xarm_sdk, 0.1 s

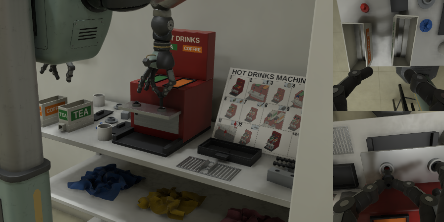R 478 -38 211, 0 1 -100, -7 100 1, 8, tips 0 -14 144, 23 79 145, 0 12 146, -23 79 145. L 411 406 211, 0 0 -100, -1 -100 0, 49, tips 0 34 145, 23 -103 129, 0 -32 146, -23 -103 129. Base. Camera -630 -861 576, 77 56 -30, 59 -81 2
right.set_servo_cartesian([477.8, -38.4, 211.4, 179.7, -0.2, -175.9])
right.set_gripper_position(54)
right.move_thumb(0.0, -13.9, 144.2)
right.move_index(23.0, 79.3, 144.8)
right.move_middle(0.0, 11.9, 145.8)
right.move_ring(-23.0, 79.3, 144.9)
left.set_servo_cartesian([410.8, 405.5, 211.3, 179.9, 0.1, -0.5])
left.set_gripper_position(332)
left.move_thumb(0.0, 34.4, 144.9)
left.move_index(23.0, -102.8, 128.9)
left.move_middle(0.0, -32.5, 146.3)
left.move_ring(-23.0, -102.8, 128.9)
base.move(0.0, 0.0, 0.0)

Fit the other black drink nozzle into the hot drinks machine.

right.set_servo_cartesian([478.2, -38.6, 210.4, 179.4, -0.4, -175.9])
right.set_gripper_position(0)
right.move_thumb(0.0, -0.4, 138.4)
right.move_index(23.0, 79.6, 144.6)
right.move_middle(0.0, -9.1, 135.8)
right.move_ring(-23.0, 79.6, 144.6)
left.set_servo_cartesian([411.1, 406.1, 210.8, 179.9, 0.1, -0.5])
left.set_gripper_position(335)
left.move_thumb(0.0, 34.3, 145.0)
left.move_index(23.0, -102.6, 128.7)
left.move_middle(0.0, -33.0, 146.1)
left.move_ring(-23.0, -102.6, 128.7)
